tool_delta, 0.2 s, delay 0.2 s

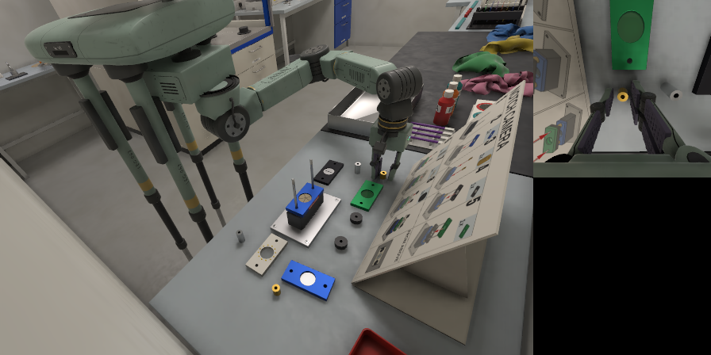R 245 510 571, 0 100 0, -79 0 61, 27. Base. Camera 532, -10 64 76, 99 16 0

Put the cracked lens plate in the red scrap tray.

R513507463500500500532 B500500500
